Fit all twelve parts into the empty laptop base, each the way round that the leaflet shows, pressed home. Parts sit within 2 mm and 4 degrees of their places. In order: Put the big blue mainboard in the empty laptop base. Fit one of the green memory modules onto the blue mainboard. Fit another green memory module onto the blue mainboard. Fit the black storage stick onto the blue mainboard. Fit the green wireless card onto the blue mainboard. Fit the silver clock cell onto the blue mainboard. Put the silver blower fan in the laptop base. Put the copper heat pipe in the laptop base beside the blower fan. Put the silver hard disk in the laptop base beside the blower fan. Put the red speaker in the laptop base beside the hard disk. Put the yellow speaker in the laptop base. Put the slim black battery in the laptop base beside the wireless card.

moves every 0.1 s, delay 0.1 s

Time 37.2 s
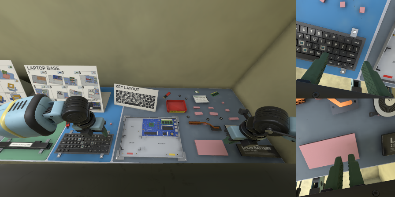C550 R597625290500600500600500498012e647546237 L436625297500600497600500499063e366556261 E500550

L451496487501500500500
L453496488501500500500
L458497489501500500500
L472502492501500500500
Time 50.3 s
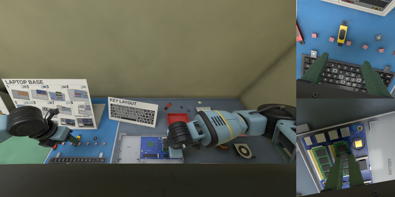C550 R530642285500600500500500400012e606573290 L409625289500600500600500499063e357548236 E500550

R500484500e501488504
R500490500
hold
hold
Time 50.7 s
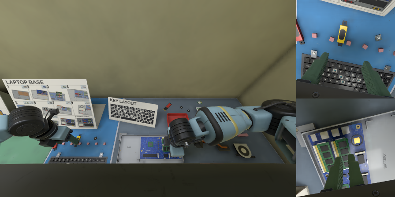C550 R530636285500600500500500400012e606569292 L409625290500600500600500499063e357548237 E500550

hold
R499496500
R499492500
R500490501
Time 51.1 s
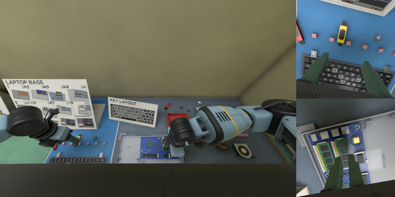C550 R530635285500600500500500400012e606568292 L409625290500600500600500499063e357548237 E500550

R501491500
R500494500
R500498500
hold
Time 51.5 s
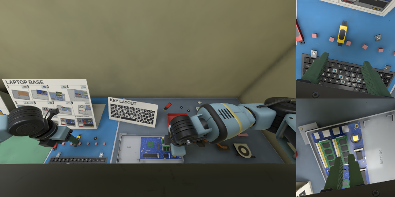C550 R530631286500600500500500400012e606567292 L409625290500600500600500499063e357548237 E500550

hold
B500498500
B500493500
B500487500
B499480500
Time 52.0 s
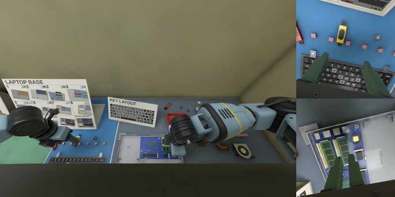C550 R530631286500600500500500400012e608567292 L409625290500600500600500499063e358548237 E500550

B499474500
B499470500
B500468501
B500468501
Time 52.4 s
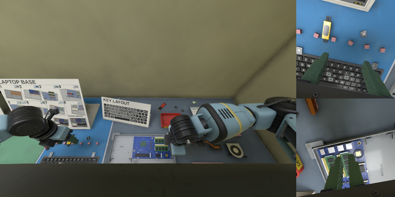C550 R530631286500600500500500400012e608567293 L409625290500600500600500499063e358548237 E500550

B500469500
B499471500
B499475500
B500481500
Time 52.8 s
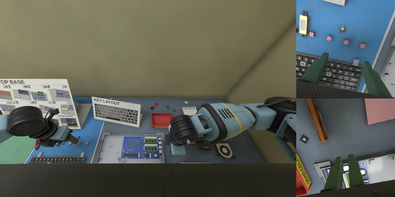C550 R530631286500600500500500400012e606567292 L409625290500600500600500499063e356548236 E500550

B500488500
B500495500
hold
hold
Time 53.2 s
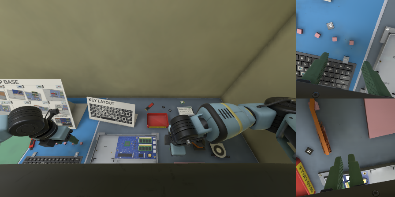C550 R529631286500600500500500400012e606567292 L409625290500600500600500499063e356548236 E500550

hold
hold
R502496504 L508500500500503500533
R505492509 L516501500500507500500
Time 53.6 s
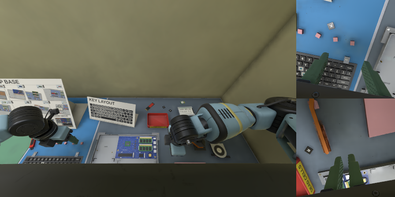C550 R530631286500600500500500400012e606567292 L409625290500600500600500499063e356548237 E500550

R511492521 L529501501500512500500
R517494534 L541502501500516500500
R521495541 L548502501500519500500
R522494544 L551502501500521500500
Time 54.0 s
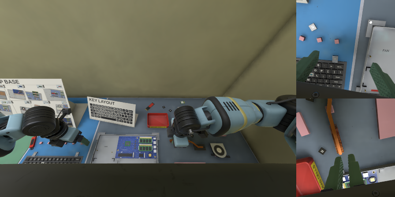C550 R534628295500600500500500400012e611563291 L421626290500600500598500482096e359552246 E500550

R522494545 L552502501500521500500e526519549
R523494545 L552502500500521500500e532517550
R523494545 L551502501500521500500e536517547
R522495544 L552502501499520500500e540517544
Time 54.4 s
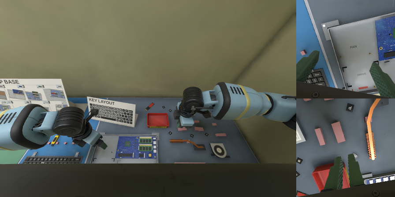C550 R544625314500600499500499400012e616558288 L444626290500600500588500452096e370561267 E500550

R521494541 L552502501500520500500e544515542
R518496536 L551503500500521500500e546512538
R512502524 L551502501500521500500e549510534
R506506513 L552501501500521500500e551508530
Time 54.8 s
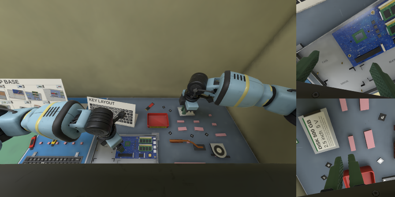C550 R553623332499600499500499400012e616555289 L467628290500600500568500427096e389568286 E500550

R503506504 L552502500500521499500e552506526
R501502501 L552502501500520499500e552504521
L551502502500521500500e552502517
L548502505500521500500e549499513
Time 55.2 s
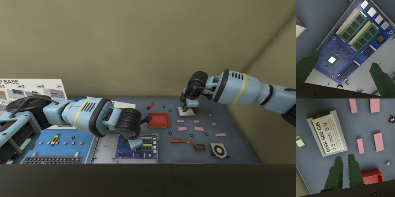C550 R555625336500600499500499400012e615556289 L490628290500600500542500409096e413570298 E500550

L537503517499521500500
L525502531499522499500
L512502542500522499500
L502503549500521499500
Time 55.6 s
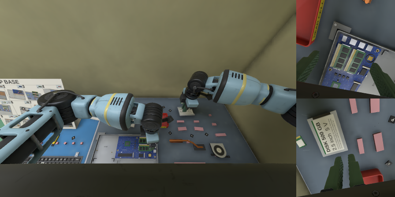C550 R555625336500600500500500400012e615556290 L507629297499600499509499400096e429569302 E500550

L499503552500521499500
L499502552500521499500
L500502552500521500500e512490504
L500502552500521500500e516491503
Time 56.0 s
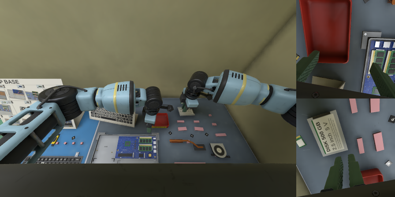C550 R555625336500600500500500400012e615556290 L508631319500600499477499403096e432565304 E500550

L500502552501521499500e520494502
L499502551501520499500
L499504547501519500500
L500506542500517500500
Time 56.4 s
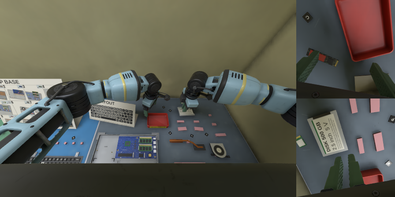C550 R555625336500600500500500400012e615556290 L508632345500600499445499417096e445562305 E500550

L500509528500512500500
L500513513501506500500
L500510504
R500500500
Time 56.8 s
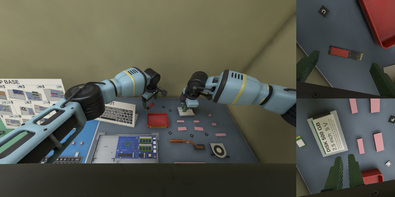C550 R555625336500600500500500400012e615556290 L508636355500600499433499426096e453564303 E500550

hold
hold
L500506501500500500470
L500511501
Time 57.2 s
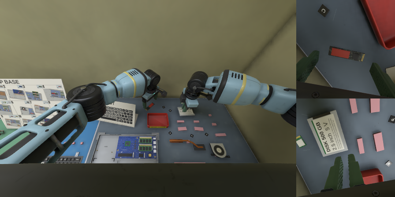C550 R555625336500600500500500400012e615556290 L508637355500600500433500426095e454565303 E500550

L501514500
L501514501501500500500
L500513501
L500509500
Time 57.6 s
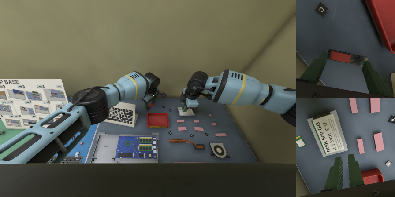C550 R555625336500600500500500400012e615556290 L508643356500600500433500426066e456567302 E500550

L500506500
L500505500
hold
L500502500
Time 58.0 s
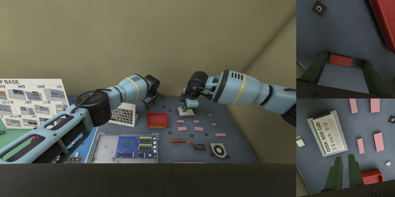C550 R555625336500600500500500400012e615556290 L508646356500600500433500426066e458569301 E500550

hold
hold
L500502500500500500492
hold
hold
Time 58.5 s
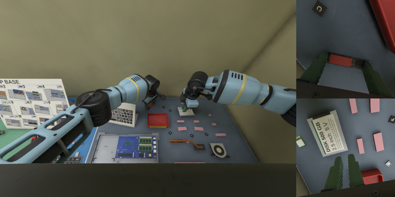C550 R555625336500600500500500400012e615556290 L508646356500600501433501426061e458569301 E500550

hold
hold
hold
L499495499
L498486496
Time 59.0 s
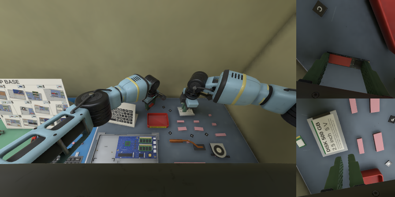C550 R555625336500600500500500400012e615556290 L508646356500600501433501426060e458569301 E500550

L497473490500497500500e473485510
L497467481500493500500e466481511
L498477467500484500500
L500491454499474500500
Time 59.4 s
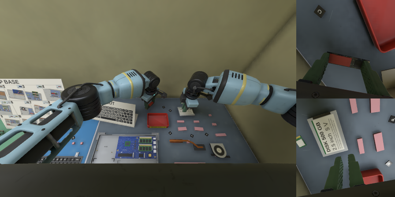C550 R555625336500600500500500400012e615556289 L507635351500600501436501423060e447563304 E500550

L501498449499469500500
L501500449500469500500
L501501449500469500500e483506497
L501501448499469500500e488507497
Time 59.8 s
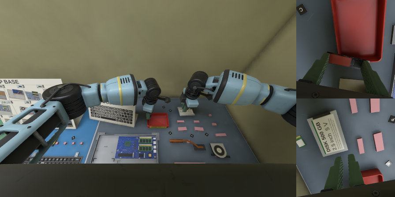C550 R555625336500600500500500400012e615556289 L507633330500600501474501403060e434564304 E500550

L502501448499469500500e491511496
L501502448500469500500e494514495
L501501449500469500500e497515494
L501501449500469500500e500517494
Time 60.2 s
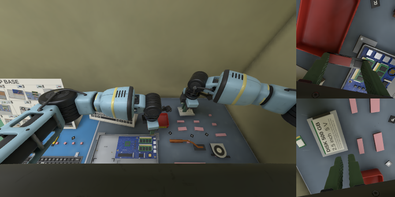C550 R555625336500600500500500400012e615556289 L507633305500600501527501404060e430570302 E500550

L501501450500469500500e503519493
L498501453500469500500e502520491
L489500462500469500500e493518490
L477501472499469500500e481516489
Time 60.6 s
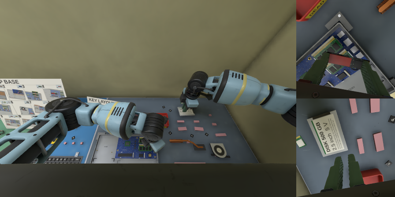C550 R555625336500600500500500400012e615556289 L507633286500600501564501423060e430577299 E500550

L465500484499469500500e466512488
L456500493500469500500e455507485
L451500498500469500500e449503481
L452502499500471500500e449501477
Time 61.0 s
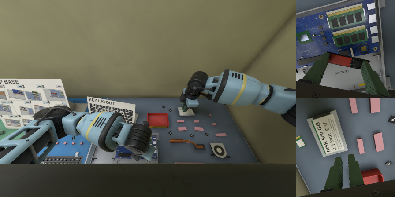C550 R555625336500600500500500400012e615556289 L493633278500600500592500461060e416582293 E500550

L461509499500476500500e459501477
L471516499500483501500
L484519500500491501500
L494517500
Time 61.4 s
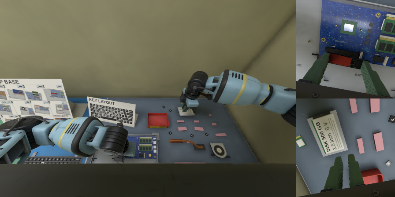C550 R555625336500600500500500400012e615556290 L475637278500600500600500497060e398583284 E500550

L499510500500499500500
hold
hold
hold
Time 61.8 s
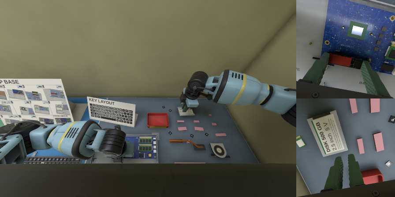C550 R555625336500600500500500400012e615556289 L474641278500600500600500500060e396585281 E500550

L499501501500500499500
L498503502500500498500
L499504501
L500503500
L500502500
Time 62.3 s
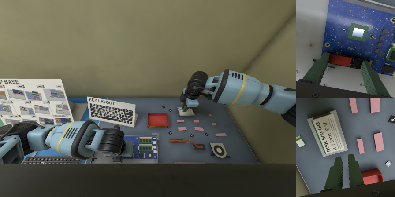C550 R555625336500600500500500400012e615556289 L473642278502600500600498500060e395585280 E500550

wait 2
L500505500
L500509500
L500512500
L500514500
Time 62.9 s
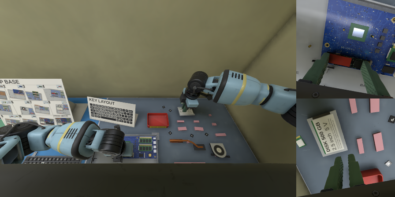C550 R555625336500600500500500400012e615556290 L473643279502600500600498500060e395585281 E500550

L500515500
L500514500
L500511500
L500508500
L500504500
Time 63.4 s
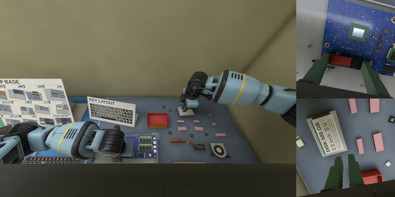C550 R555625336500600500500500400012e615556290 L473643279502600501600498500060e395585281 E500550

L500501500
L500500500
hold
hold
hold
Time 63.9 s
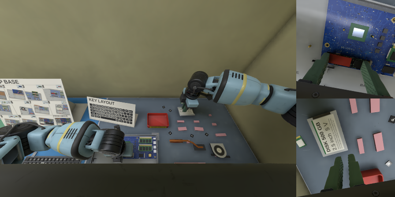C550 R555625336500600500500500400012e615556289 L473642278502600500600498500060e395585280 E500550

L500500500500500500504
hold
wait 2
L500499500
L500494500
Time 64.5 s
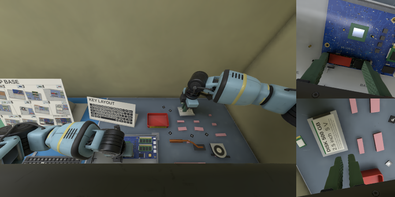C550 R555625336500600500500500400012e615556289 L473643278502600500600498500064e395585280 E500550

L500489500
L500486500
L500486500
L501491500
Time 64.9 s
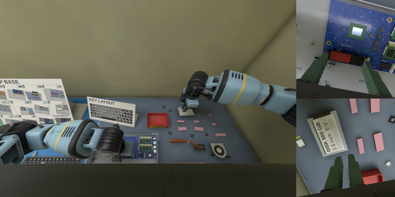C550 R555625336500600500500500400012e615556289 L473638278502600500600498500064e394584281 E500550

hold
hold
hold
R501501502501496500536 L497495502e496493502
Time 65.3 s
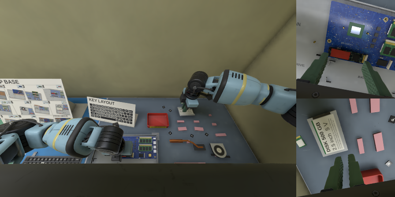C550 R555625336500600500500500400012e615556289 L473636278502600500600498500064e395583282 E500550

R502502506501490499500 L492490504
R503503510501483499500 L481489510
R504504514501476499500 L469491517
R505504517502471498500 L462493521
